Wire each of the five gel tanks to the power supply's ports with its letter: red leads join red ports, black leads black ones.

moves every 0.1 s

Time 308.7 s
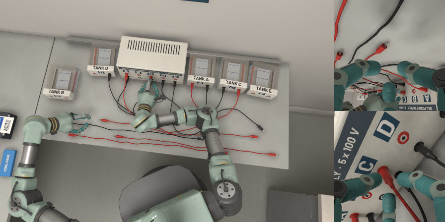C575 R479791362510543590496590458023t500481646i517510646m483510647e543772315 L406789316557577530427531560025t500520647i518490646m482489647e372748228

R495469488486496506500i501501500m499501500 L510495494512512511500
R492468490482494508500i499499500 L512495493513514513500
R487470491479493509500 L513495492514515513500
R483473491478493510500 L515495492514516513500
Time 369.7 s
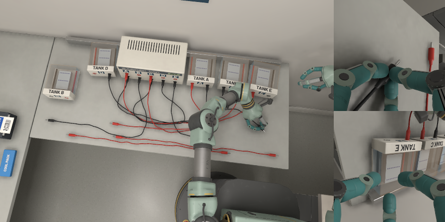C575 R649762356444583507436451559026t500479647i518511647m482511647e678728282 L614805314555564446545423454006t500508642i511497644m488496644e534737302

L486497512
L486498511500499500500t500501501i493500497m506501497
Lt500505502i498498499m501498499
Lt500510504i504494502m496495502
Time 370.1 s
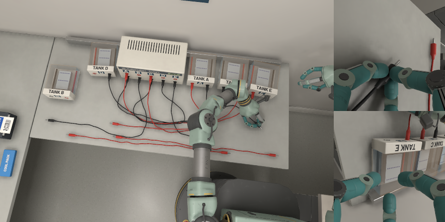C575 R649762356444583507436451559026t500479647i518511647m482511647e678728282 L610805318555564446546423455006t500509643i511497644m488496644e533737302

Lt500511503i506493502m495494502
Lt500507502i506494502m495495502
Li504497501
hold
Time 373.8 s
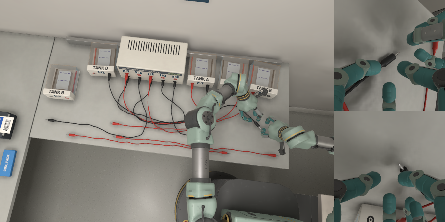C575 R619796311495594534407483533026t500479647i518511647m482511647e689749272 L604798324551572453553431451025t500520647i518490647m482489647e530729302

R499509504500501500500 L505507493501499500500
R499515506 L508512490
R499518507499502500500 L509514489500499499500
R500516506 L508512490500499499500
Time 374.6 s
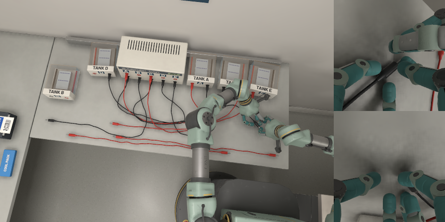C575 R619804314495594533408483535026t500479647i518511647m482511647e688754272 L608804320552572454553430452025t500520647i518490647m482489647e531732302

L502504497
L500503498t500495500i495502500m505503500
Ri501500500 L500502499t500495500i495503500m505503500
L499502499t500495500i495503500m505503500
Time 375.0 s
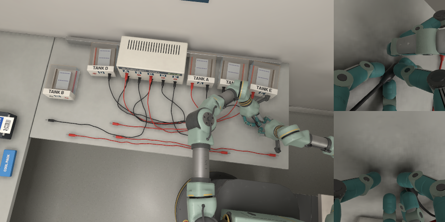C575 R619805314495594533408483535025t500479647i517510646m482511647e688755271 L609806319552572454553430452013t500514647i513493647m487493647e532733302

Lt500495500i500499500m501500500
Lt500498499i496501498m504501498
Ri502501501 Lt500494496i490504495m510504495
Lt500490494i484508491m516507491
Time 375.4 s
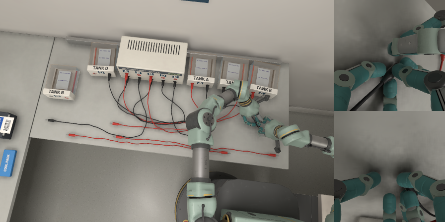C575 R619805314495594533408483535025t500479647i517510646m482511647e688755271 L609806319552572454553430452010t500512647i512494647m488494647e532734302

Ri503501501 Lt500488493i484508490m517508490
Lt500489494i484507491
hold
hold
R508488492501497499500i504501502 L499486494500496499500
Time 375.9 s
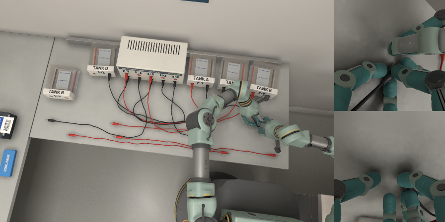C575 R619805314495594533408483535025t500479647i517510646m482511647e688755271 L609806319552572454553430452008t500511646i511495646m489495646e532734302

R515476485501492497500 L498474488500491498500e475478501
R520462482502486496500i502501501 L497469477500484497500
R519452482503482494500i499500499 L495471465500479495500
R516446486503479494500i498500499e521466493 L494480456499476494500
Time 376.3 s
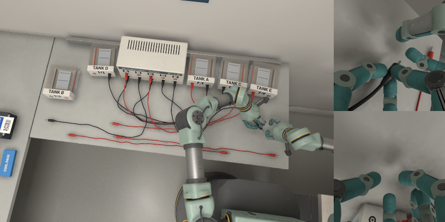C575 R625795310494594535403486522027t500479647i519511647m482511647e694748269 L609799313561570463558429460008t500511646i511495646m488495646e521726302

R513443490503477493500e517464495 L494485452498474493500
R511442493502476493500e513464496 L495490450498474493500
R510440495503476493500e509463497 L496493449498474492500
R509440496503477493500 L497495448498474492500
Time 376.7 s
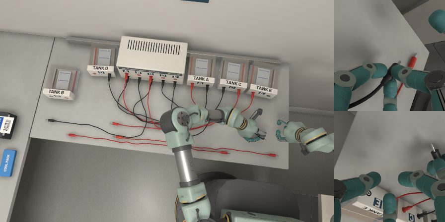C575 R628780308493593536400492501026t500479647i518511647m482511647e698737268 L608796301572566478561425475008t500511646i511495646m489495646e508720299

R509440497503477493500 L497496447498474492500
R507440499503477493500 L497495447498473492500
R507441503503476493500 L498495449498473493500e522488504
R506442509503476493500 L501494455499473493500e522510506
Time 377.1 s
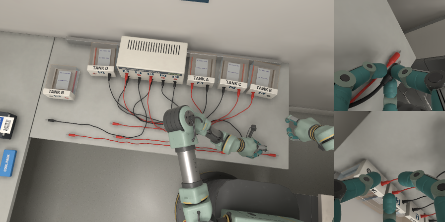C575 R630762308490592537403499476026t500479647i518511647m482511647e701726266 L608795286581559497559419494008t500511646i511495646m489495646e511712299

R505444516503476493500 L506494466499473494500e515531508
R503449526503477493500 L509494489500474494500e505543506
R501455535503477493500 L511495512500474494500e497548503
R498466543503476493500 L511495530500474494500t500490495m517506490e496542501
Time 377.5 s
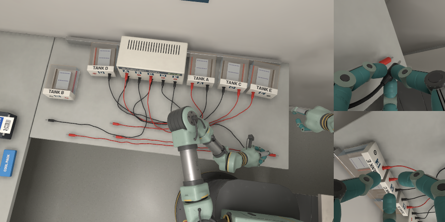C575 R632745316488592537413508451026t500479647i518511647m482511647e698718268 L611793281582553522552415512008t500511646i511495646m489495646e514722301

R496477549503476493500 L511496539499473494500e500537500
R494492552503476493500 L510497543499473494500e505530500
R493505553503477493500 L510498545499473494500
R492517551503477493500 L509497545499473493500
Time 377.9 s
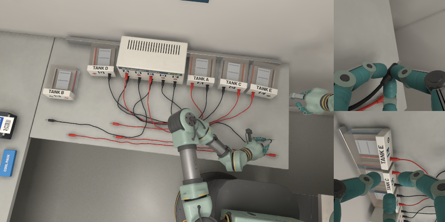C575 R630742332485592536429515431026t500479647i518511647m482511647e690721274 L614792295576549543541413526008t500511645i511495646m489494646e515732301

R491527547504477493500e464542523 L509498545499473493500
R490536542504476493500 L509498544499473493500
R489541538504476493500 L509498544499474493500
R490545535504476493500 L509498544499474493500
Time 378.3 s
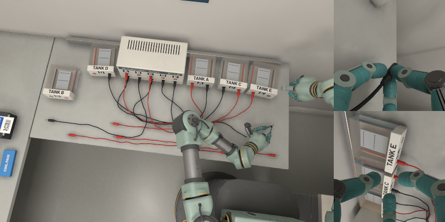C575 R627753345483592534449522417026t500479647i518511647m482511647e680733281 L617792310565544562526411537008t500511645i511495646m489494646e519740301

R490546533504477493500 L509499544499474493500
R490547532504477493500 L509500545499473493500t500491496i483506491
R489547531504477493500 L509502544499473494500e529522497
R489548530504476493500 L509505544499473494500e532521496
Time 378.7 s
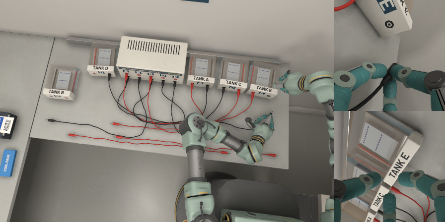C575 R624767355481592533472527408026t500479647i518511647m482511647e670744283 L619793324548541577508410543008t500511646i511494646m489494646e526747300

R490548528504476493500 L509508543499474494500
R492546523503477493500 L509514539499477494500
R494543517503480493500 L508518534499481495500
R496535510503486495500 L505516522500487497500
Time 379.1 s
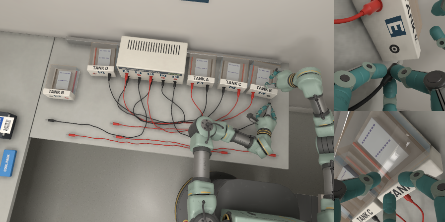C575 R621782363480593531496531405026t500479647i518511647m482511647e661751284 L621797337531540586493411544008t500511646i511494646m489494646e535754299

R498527504 L502509512500492498500
R499519501
R499515499
hold
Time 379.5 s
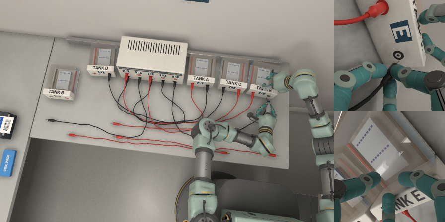C575 R621787364480593532501532405026t500479647i518511647m482509646e660755284 L621799339527540588490411544008t500511646i511494646m489494646e538757297

hold
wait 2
R499503498m499505501
hold
Ri503502502m499506502 L500499500
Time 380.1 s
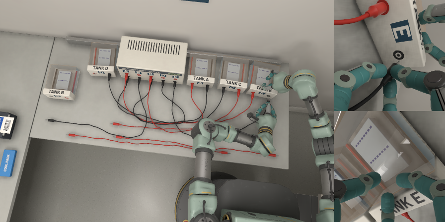C575 R621788364480593532501533406023t500479647i516509645m483508646e660756284 L621799339527540588490411544008t500511646i511494646m489494646e538757297

R499506498 L501499501499497500500
R500509498m499507502 L502499503497493501500
R500510498i504503502 L503499503495489502500
R500510498499500500500m498508502 L503499504494488502500
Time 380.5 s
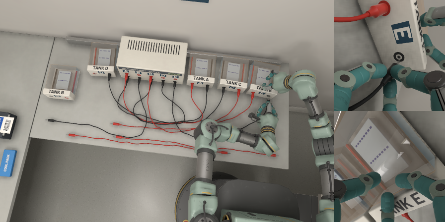C575 R621789364480592532501533406022t500479647i515508645m483507646e660756283 L622799339523542588488412545008t500511646i511494646m489494646e541758297

Ri505504503m498509502 L502499505
Ri507505504m498510502 L502499506
Rm498511503 L501499507
Ri508506505m498512503 L501499507500499500500i483506491m518506490
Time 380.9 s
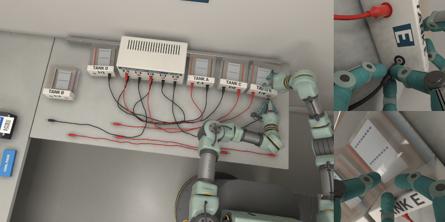C575 R621789364479592532501533406021t500479647i514508644m483507646e660756284 L622799341515545588486413548008t500511646i511494646m489494646e545758296

Ri509506505 L501499507
Ri510506506m498513503 L501499507
Ri511507506 L501499507
Rm497514503 L501498508
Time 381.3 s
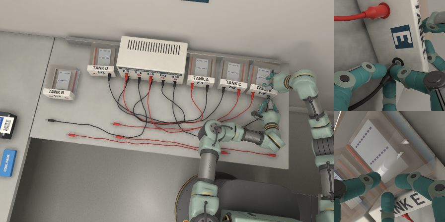C575 R622789364480592532500533406022t500479647i514508645m483507646e660756284 L623799343515545588485413547008t500510646i511493646m489494646e546758296

Ri512508506
Ri513508506m497515502
Ri514508506
Rm496515502
Ri515509506m496516503
hold
Ri516509506m496516503 Lt500494497i487505493m513505493
Ri517510506m495517503 Lt500498499i495502498m505502498
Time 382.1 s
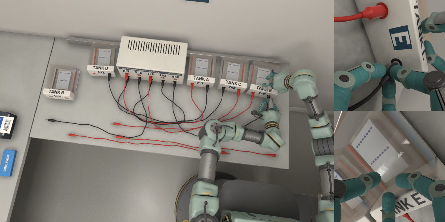C575 R621788364480592532500533406022t500479647i515509646m483509646e659756284 L623799344515546588485413548008t500510645i511493646m489493646e546757296

L499499502t500501500i501500500m499500500
Ri518510506 Lt500503500i501499500m498499500
R500511497m494517503 L499499500t500504500i502499500m497499500
Ri519510506 L497498495502504500500t500504500i502499499
R500511497 L495497490504508499500t500502501i499501499m501501499
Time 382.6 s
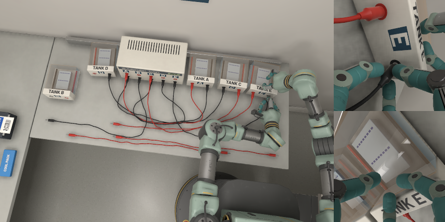C575 R621788365480592532500533406023t500479647i515510646m484510646e659755284 L623799344516545588486413547015t500514645i514491647m486491647e546757296

Ri520510506 L494497488505511499500t500494498i490506495m509506495
Ri521510506m493517503 L495498488505512499500t500486494i481511490m519511489
L496499491504509499500t500479488i473515481m527515481
Ri522509506 L498499494t500485491i479512485m521511485
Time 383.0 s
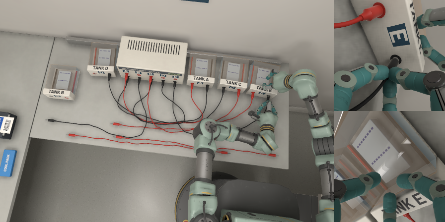C575 R621788365480592532500533406023t500479647i515511646m484510646e659755284 L622798341526540588490411544000t500506643i508496644m492496644e540756297

L499499496t500487492i478512483m521512484
Ri523509506m492516503 L500499499500501500500t500489494i483509488m517510488
Ri524509506 L501499500t500492496i488507492m512507492
L501499503t500502501i498501499m501501500
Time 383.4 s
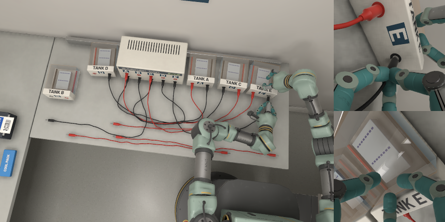C575 R621788365480592532500533406023t500479647i516511646m484510646e659755284 L622798341528539588491410543000t500506643i506497643m495497643e538756298

Ri524509506m491516503 L500498507t500502501i498501499
R499512496i525509506 L500498511t500504503i501499502m497499502e501490503
L499497514t500499500i496502498m503502499
Rm490517504 L499497516i496502498m502502499
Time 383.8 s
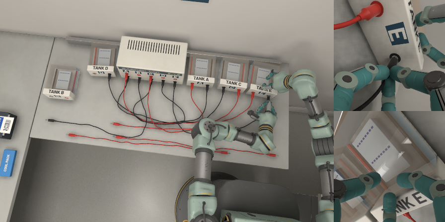C575 R621788364480592533500533406023t500479647i516509646m484510646e659756284 L622798341529540587491411544001t500509645i508496645m494495644e539755298

Ri525510506m489517504 L499498515m502503499
Rm489518504 L499498515t500498499i494503497m503504499
Ri526511506 Lt500497499i493504496m504506499
Rm488518505
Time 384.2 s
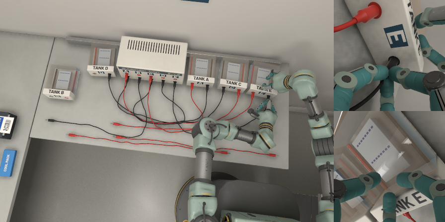C575 R621788364480592533500533406023t500479647i517509646m484509646e659755284 L622798343529541587491411545001t500507644i508495645m495493643e539754298

Lm503506499
Ri526512506m487519505 Li492505495m504506498
Lt500497498i491506495m505507497
Ri527512506m486519505 Lt500496498i490506494m506508497
R500510497 L498497509m506507497
R500503498m485520505 L499498503501500500500t500500499i494504496m502505499
R499496499i527513506 L499498497t500508502i503499500m493500502
R498495499i526513505m485519504 L498498493t500513502i509495501m488496503
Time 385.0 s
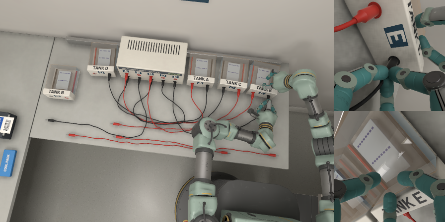C575 R621788365480592532500533406025t500479647i519510647m483511647e659755284 L622798343529541587491411545001t500507644i508495645m496493643e539754298

R498493497m485518503 L498495489t500512503i510494502m486496504
R498483496i521511504m486515503 L497484486500500500500t500507501i508495501m489496503
R500475495i513508502m491511502 L497473485i503498500m496499501
R501475497i504505501m497506500 L498473489
